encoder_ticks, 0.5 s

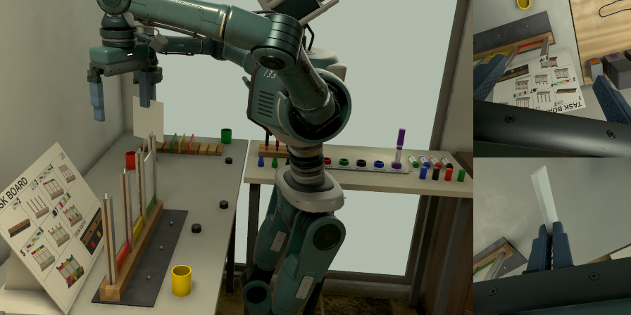R joints 103 73 -95 101 -87 95 64, 435 -404 289, 3 -1 -100, -60 -80 -1, 4. L joints 142 40 -133 67 -54 101 151, 496 354 489, 0 0 -100, 70 71 0, 110. Torso joints 485. Base. Camera 463 1306 763, -19 -91 -37, -98 19 3
3214,2884,968,3195,1062,3131,2775,4,3668,2508,538,2814,1430,3201,3766,110,485,0,0,2048

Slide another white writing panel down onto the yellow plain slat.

3256,2661,1006,3189,1143,3175,2466,0,3668,2507,539,2812,1431,3202,3765,110,484,0,0,2048
